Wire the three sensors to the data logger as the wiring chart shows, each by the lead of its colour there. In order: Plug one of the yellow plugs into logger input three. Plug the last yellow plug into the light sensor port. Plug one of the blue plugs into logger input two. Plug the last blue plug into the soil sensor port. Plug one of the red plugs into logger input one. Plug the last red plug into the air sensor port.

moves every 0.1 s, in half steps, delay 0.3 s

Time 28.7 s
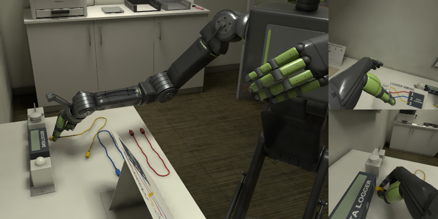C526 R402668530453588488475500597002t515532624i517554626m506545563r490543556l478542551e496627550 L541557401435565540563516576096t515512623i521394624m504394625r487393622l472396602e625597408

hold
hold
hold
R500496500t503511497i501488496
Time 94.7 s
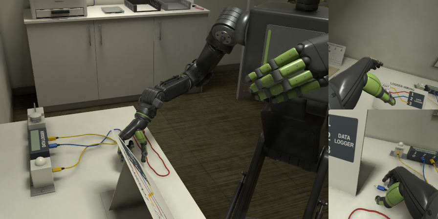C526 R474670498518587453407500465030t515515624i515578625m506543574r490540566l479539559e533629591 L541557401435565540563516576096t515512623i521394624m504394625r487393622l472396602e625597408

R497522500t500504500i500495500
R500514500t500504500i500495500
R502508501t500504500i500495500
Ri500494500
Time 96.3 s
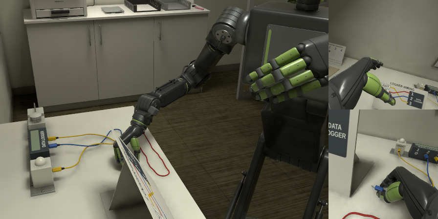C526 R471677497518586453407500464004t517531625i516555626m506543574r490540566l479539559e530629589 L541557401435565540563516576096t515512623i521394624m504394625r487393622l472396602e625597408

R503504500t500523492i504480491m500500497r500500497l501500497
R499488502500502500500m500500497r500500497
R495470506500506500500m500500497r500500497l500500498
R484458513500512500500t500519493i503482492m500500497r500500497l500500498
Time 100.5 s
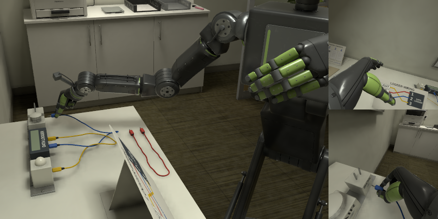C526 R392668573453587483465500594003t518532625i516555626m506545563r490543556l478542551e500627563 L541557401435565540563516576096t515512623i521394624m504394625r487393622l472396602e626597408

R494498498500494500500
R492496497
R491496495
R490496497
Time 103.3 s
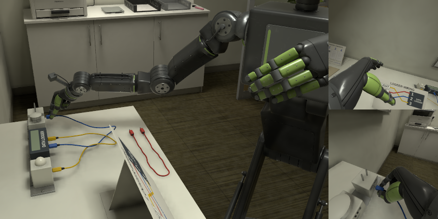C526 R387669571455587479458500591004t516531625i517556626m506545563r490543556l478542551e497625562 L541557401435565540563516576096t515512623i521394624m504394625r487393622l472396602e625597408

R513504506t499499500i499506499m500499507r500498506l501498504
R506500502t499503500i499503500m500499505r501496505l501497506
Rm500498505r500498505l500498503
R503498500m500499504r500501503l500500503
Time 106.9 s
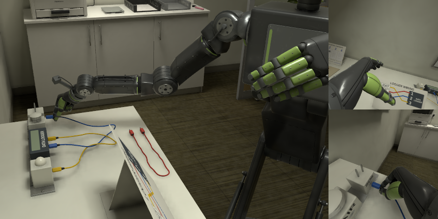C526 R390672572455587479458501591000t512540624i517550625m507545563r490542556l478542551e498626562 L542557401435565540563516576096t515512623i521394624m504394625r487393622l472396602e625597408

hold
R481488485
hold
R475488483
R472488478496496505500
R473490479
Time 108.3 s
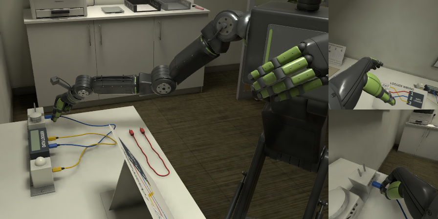C526 R389673571455587478458501591000t510542624i517549625m507545563r490542556l478542551e496625561 L542557401435565540563516576096t515512623i521394624m504394625r487393622l472396602e625597408

hold
hold
R491490493500498503500t506516493i503484492m500499501l500499500
R500496497499500502500t505499499i500502499m500499505r500499502l501498503
R501496498t505480501i498522501m500497508r500498505l501498506
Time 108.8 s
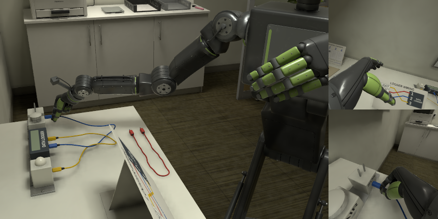C526 R389673571456587478458501591000t510542624i517548625m507545563r490542556l478542551e497625561 L542557401435565540563516576096t515512623i521394624m504394625r487393622l472396602e625597408

Rt505474501i498529501m500500507r500498509l501498507e501496508
R503490500t502478501i498529500m500500503
R508484503i499513500m500500502
R512474504i500503500m500500503r500500502l500500501
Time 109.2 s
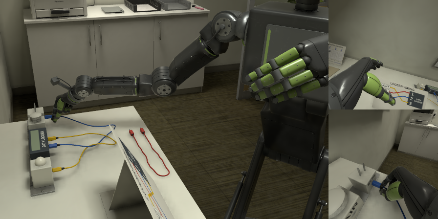C526 R389673571455587478458501591005t514532624i516561625m507543569r490541560l478540555e497625562 L541557400435565540562516577096t515512623i521394624m504394625r487393622l472396602e626597408

R512464504i500498500
R515462510498498506500
R522466517496494512500
R537484527491492524500
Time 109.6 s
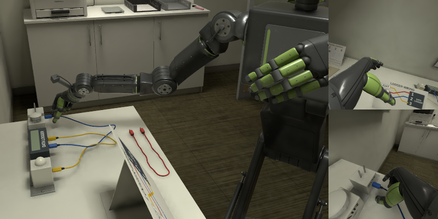C526 R390669572455587478458501591031t515515625i515580625m507543573r490540566l478539559e499626564 L541557401435565540563516576096t515512623i521394624m504394625r487393622l472396602e626597408

R554500535490494535500
R576514537489502543500
R593522530487516546500
R603522512487534533500
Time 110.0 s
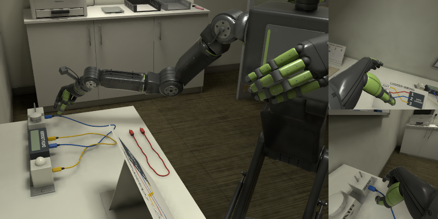C526 R395664576445579473455500589031t515515625i515579625m507544574r490540566l478539559e513633571 L541557401435565540563516576096t515512623i521394624m504394625r487393622l472396602e626597408

R603516489487548520500
R592508470487556507500e554534341
R584504461486558499500e527512346
R576498458485560493500e513496373
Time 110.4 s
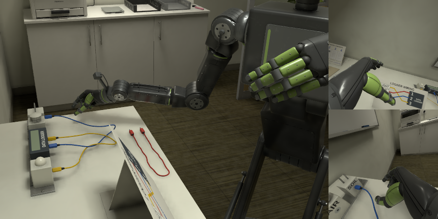C526 R414667581423559478471497596031t515515625i515579625m507544574r490540566l478539559e536646555 L541557401435565540563516576096t515512623i521394624m504394625r487393622l472396602e626597408

R573496458483558489500e507492417
R569492458484558488500e497492452
R565492457486558486500e487494472
R561490454485556483500e474492482
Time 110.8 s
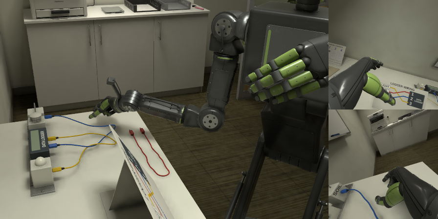C526 R432668575420560506513507599031t515515625i515579625m507544574r490540566l478539559e541647529 L541557400435565540563516576096t515512623i521394624m504394625r487393622l472396602e625597408

R561490454485556480500e464492484
R559490455485554478500e458484467
R557490456486552476500e453476450
R551494458489550476500
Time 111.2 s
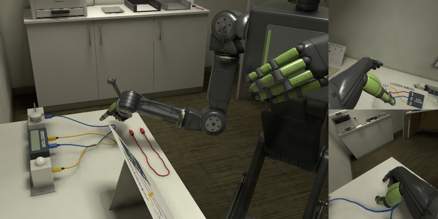C526 R447666567435570530553513584031t515515625i515579625m507544574r490540566l478539559e537645525 L541557401435565540563516576096t515512623i521394624m504394625r487393622l472396602e625597408

R544498463490546477500e455470444
R536504470490540480500e461468446
R530510475492532484500e470472461
R520514485496522489500e477480477
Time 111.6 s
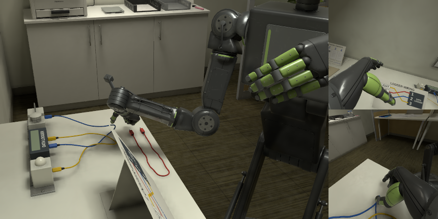C526 R460666558462581543582508557031t515515625i515579625m507544574r490540566l478539559e529640514 L541557400435565540563516576096t515512623i521394624m504394625r487393622l472396602e625597408

R511516493498514493500e485486483
R505512497500508497500e488490486
Re494492488
hold
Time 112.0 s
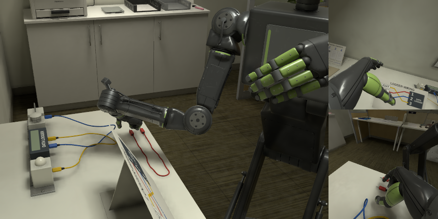C526 R466669554480586546592501538031t515515625i515579625m507544574r490540566l478539559e524636508 L541557400435565540563516576096t515512623i521394624m504394625r487393622l472396602e625597408

hold
hold
hold
hold
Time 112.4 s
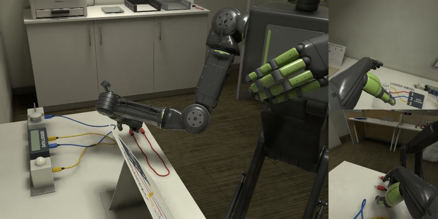C526 R466670553482587547593500536031t515515625i515579625m507544574r490540566l478539559e523635506 L541557401435565540563516576096t515512623i521394624m504394625r487393622l472396602e625597408

R500500503
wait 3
R510508503t500505500i500495500e508508509
R518518504500498500500e518518522
R516522502t500505500i500495500e517520526
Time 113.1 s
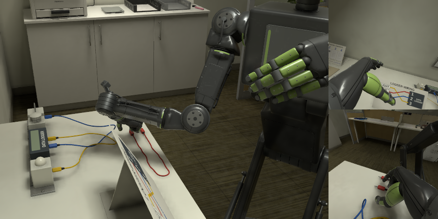C526 R466670554481587547593500536031t515515625i515579625m507544574r490540566l478539559e523635506 L541557401435565540563516576096t515512623i521394624m504394625r487393622l472396602e625597408

R510524503500498497500t500504500i500495500e511512519
R506522502t500504500i500495500
R502516501t500504500i500495500
R500508500499500502500t499505500i500495500
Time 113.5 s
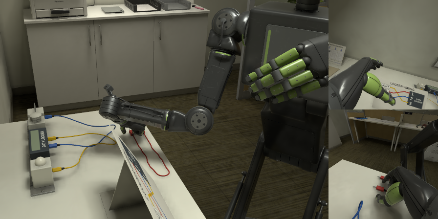C526 R469675554482587547593500537022t515521625i515572625m507544574r490540566l478539559e527638511 L541557401435565540563516576096t515512623i521394624m504394625r487393622l472396602e625597408

R502508501t499505500
Rt499505500i500494500
Rt500505500i500494500
Rt499506500i500493500
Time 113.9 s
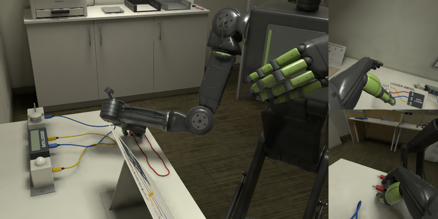C526 R469676554481586547593500537016t515525625i515570626m507544574r490540566l478539559e527638511 L542557400435565540563516576096t515512623i521394624m504394625r487393622l472396602e625597408

Rt499505499i500492499
Rt499506500i500490499
Rt500505500
Rt500504500i500491499
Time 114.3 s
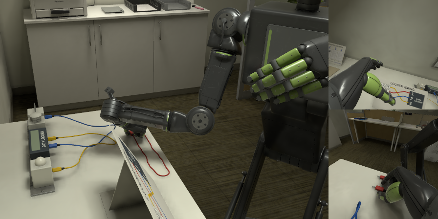C526 R469676554482586547593499537009t515531625i515568627m507544574r490540566l478539559e527638511 L542557400435565540563516576096t515512623i521394624m504394625r487393622l472396602e625597408

Rt500505499i501492499
Ri501493498
Rt501512496i502486495m500500498r500501498l501500499
Rt501519492i503479491m500500497r500500497l501500497
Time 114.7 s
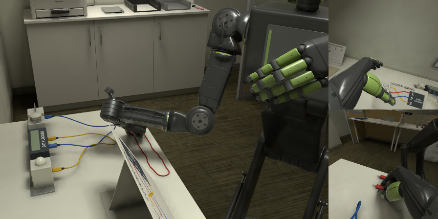C526 R469676554482586547593500537002t515535625i516561626m507544574r490540566l478539559e527638511 L542557400435565540563516576096t515512623i521394624m504394625r487393622l472396602e625597408

Rt502521492i504478491m500500497r500500497
R499508502t502521492m500500497r500500497l501500497
Rt501520492m500500497r500500497
Ri494478490m500500497r500500497l501501498
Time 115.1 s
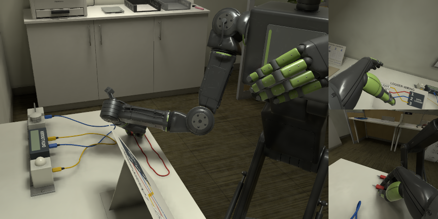C526 R469676554481587547593500537000t516537624i518559626m507544571r490540564l479539557e527638511 L542557400435565540563516576096t515512623i521394624m504394625r487393622l472396602e625597408

Rt503518493m500500497r500500497l500500498
Rt504518493i493477489m500500497l500500498
Rt506518493i495477489m500500497r500501497l500500498
hold
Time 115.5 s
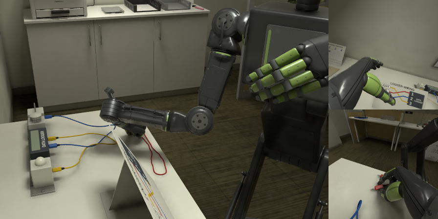C526 R468676554481586547593501537000t515539623i525558626m507544567r490540560l479540554e527638511 L541557400435565540563516576096t515512623i521394624m504394625r487393622l472396602e625597408

Ri502478491m500501498l500501499
hold
Rt501521491i504480492r500501499l500501499
R500498500
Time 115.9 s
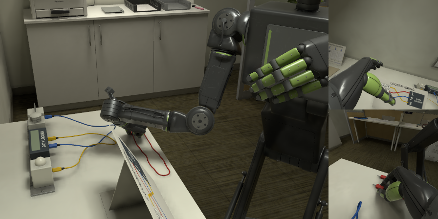C526 R469676554481586547593500537000t519536624i516558625m507544564r490541557l479540552e527638511 L542557400435565540563516576096t515512623i521394624m504394625r487393622l472396602e625597408

R500480500500496500500e502504507
R497462495500492500500t501518493m500500499r499501499l500501500
R490456490500486500500t503511496i495485494
R485460483500478500500t504508498i494488496r500501499
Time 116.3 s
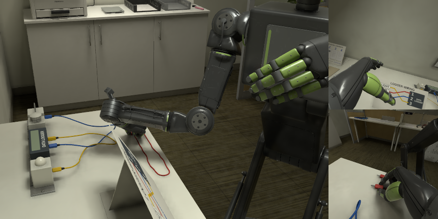C526 R469675554481587546592500538000t517538624i523559626m507545563r490542557l478541551e527639511 L541557400435565540563516576096t515512623i521394624m504394625r487393622l472396602e625597408

R480466477500472500500i497489496
R474472475500470500500i501490497e504506508
R470476474500466500500i501491497e502510520
R468482472501464498500e504510521
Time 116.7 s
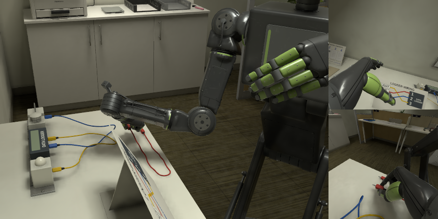C526 R465667550475587543586500552001t518536625i516559626m507545562r490543556l478542551e529639511 L541557401435565540563516576096t515512623i521394624m504394625r487393622l472396602e625597408

R468486472500462500500t500511497
R467488474500462500500
R464486474500464500500
R463486476500464500500
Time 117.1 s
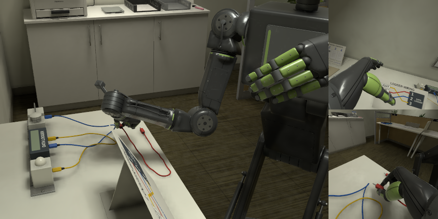C526 R458663543465587535569499572001t519536625i516559626m507545562r490543556l478542551e529641514 L541557401435565540563516576096t515512623i521394624m504394625r487393622l472396602e625597408

R462486478500462500500t499510497
R460488479502462501500
R459490478500464503500
R459492475499464502500e489504524
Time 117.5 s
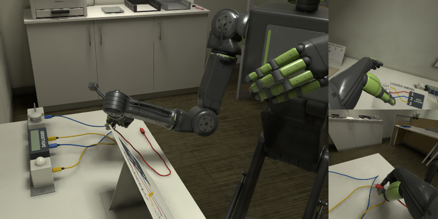C526 R449661537457587524546499589001t518536625i516559626m507545562r490543556l478542551e529641516 L541557400435565540563516576096t515512623i521394624m504394625r487393622l472396602e625597408

R457492471499462502500e483504528
R455496467500462500500t500511496i502488496e482500519
R454500461500464500500t500509497i502489497
R453502456499464502500t500510496i502488496
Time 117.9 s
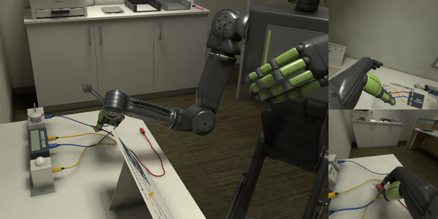C526 R439659531452587511520499598001t517536625i516560626m507545562r490543556l478542551e527642520 L541557400435565540563516576096t515512623i521394624m504394625r487393622l472396602e625597408

R450506450499462502500t499513495i502486495e475496519
R453510450499464502500t500515495i503484494e464496536
R457514454497468500500t500517494i503483493e463494540
R465516460497472500500t501519493i503481492e470492525
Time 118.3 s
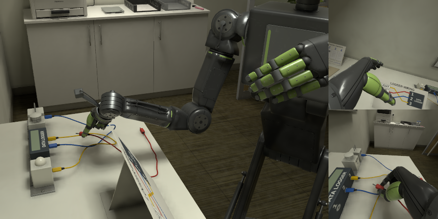C526 R428661521450587497493499600001t517536624i516559626m507545562r490543556l478542551e523641523 L541557400435565540563516576096t515512623i521394624m504394625r487393622l472396602e625597408

R472518465497476500500t502522491i504479491e481492511
R480518474499482502500
R487516484500486500500t502521492i500479491
R491512493500492500500t507516494
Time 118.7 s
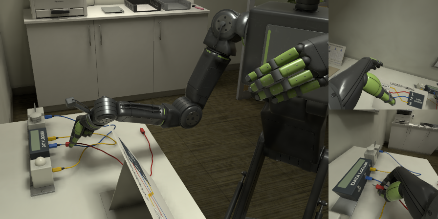C526 R420665511453587486472500596000t516537624i520558626m507545562r490543556l478542551e516640528 L541557401435565540563516576096t515512623i521394624m504394625r487393622l472396602e625597408

R495504496t507505499i489494497
R498498499t508500501i489497499
R500498500t508502500i491494497
R499498502i497489496
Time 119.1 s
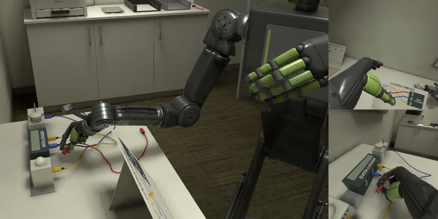C526 R417668508453587483465500594000t507544621i527555625m507545562r490543556l478542551e515639529 L541557401435565540563516576096t515512623i521394624m504394625r487393622l472396602e626597408

Rt503510497
R500496500
R503496500500498500500t500511496
hold
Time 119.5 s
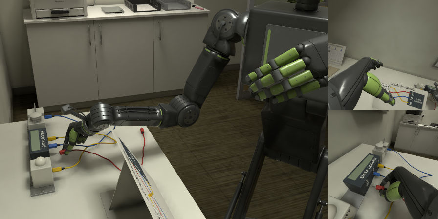C526 R417668508453587483466500594001t512536624i516559626m507545562r490543556l478542551e515639528 L541557401435565540563516576096t515512623i521394624m504394625r487393622l472396602e626597408

R502498501
hold
hold
hold
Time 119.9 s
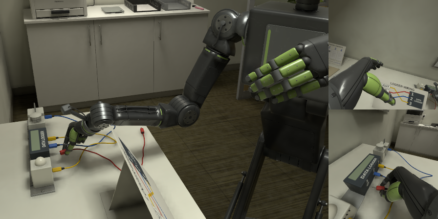C526 R417668508454587482465500594000t509537623i516559626m507545562r490543556l478542551e515639529 L541557401435565540563516576096t515512623i521394624m504394625r487393622l472396602e626597408

hold
hold
hold
hold
hold
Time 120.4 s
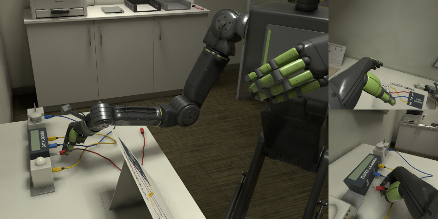C526 R417668508454587482465500594000t509537623i516559626m507545562r490543556l478542551e515639529 L541557401435565540563516576096t515512623i521394624m504394625r487393622l472396602e626597408

hold
hold
hold
hold
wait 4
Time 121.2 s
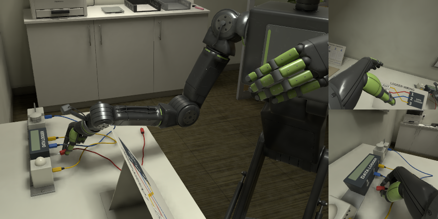C526 R417668508454587482465500594000t509537623i516559626m507545562r490543556l478542551e515639529 L541557401435565540563516576096t515512623i521394624m504394625r487393622l472396602e626597408

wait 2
R500496500499506502500
R500496497499510502500
R500496497500514500500
R498496496500516500500
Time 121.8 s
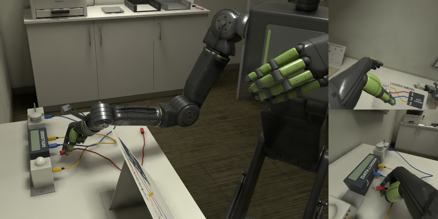C526 R416668508453587483466500594000t509537623i516559626m507545562r490543556l478542551e515639528 L541557401435565540563516576096t515512623i521394624m504394625r487393622l472396602e626597408

R497496498500518500500
R497496498499518502500
R498496496499516502500
R498496496500514500500
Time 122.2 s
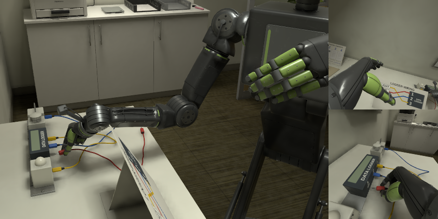C526 R415668507451587488477500597000t509537623i516559626m507545562r490543556l478542551e512636523 L541557400435565540563516576096t515512623i521394624m504394625r487393622l472396602e626597408

R498496499500510500500
R498496499500508500500
R496496499
R491496498
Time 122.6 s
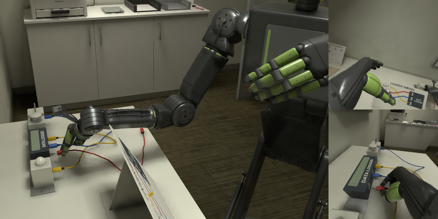C526 R415668507450586493487500599000t509537623i516559626m507545562r490543556l478542551e510634520 L541557401435565540563516576096t515512623i521394624m504394625r487393622l472396602e626597408

R490496497
R491496495499500502500
R494498498
hold
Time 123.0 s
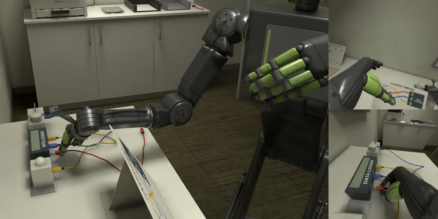C526 R413667506450586494489500599000t509537623i516559626m507545562r490543556l478542551e508632518 L541557401435565540563516576096t515512623i521394624m504394625r487393622l472396602e626597408

hold
R501496498
hold
Rt502511497i502487496
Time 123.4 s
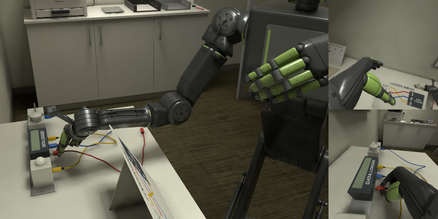C526 R412668506449586494490501599000t509537623i516559626m507545562r490543556l478542551e507631518 L541557401435565540563516576096t515512623i521394624m504394625r487393622l472396602e626597408

Rt502513496i503485495
Rt501515495i503482494
Rt501517494i503480492
Rt501518493i504479491
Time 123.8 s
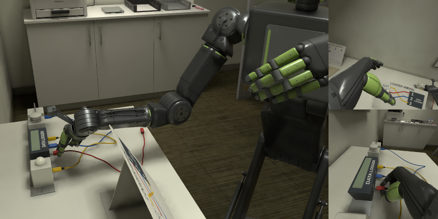C526 R412667506449586494490501599000t508537623i516559626m507545562r490543556l478542551e507631518 L541557401435565540563516576096t515512623i521394624m504394625r487393622l472396602e626597408

Rt502520492i504476489
Ri500480491
Rt505516494i494488495
Rt517505501i498492497
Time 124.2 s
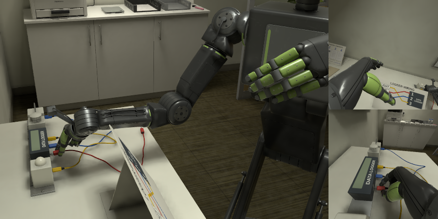C526 R411667506449586494490501599000t504542621i525555625m507545562r490543556l478542551e507631518 L541557401435565540563516576096t515512623i521394624m504394625r487393622l472396602e625597408

Rt519499504i499499500
hold
Rt519504502i501496499
Ri501494498
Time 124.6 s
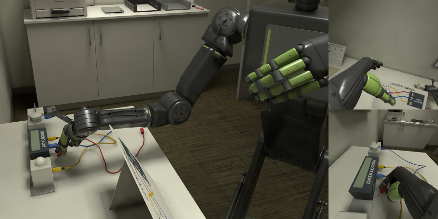C526 R411667505449586494489501599000t497544619i517550623m507545562r490543556l478542551e507631517 L541557400435565540563516576096t515512623i521394624m504394625r487393622l472396602e626597408

Rt511511498
Rt509513497i501489496
R503496502t508511497i501490496
R509494507498498499500t507511497
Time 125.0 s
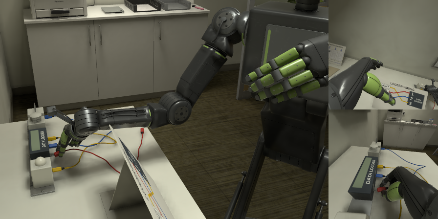C526 R412667505449586494489501599000t504537623i517556626m507545562r490543556l478542551e507631518 L541557401435565540563516576096t515512623i521394624m504394625r487393622l472396602e626597408

R516494515497496495500
R520496523491492488500
R519500525490484487500
R520506523492476494500
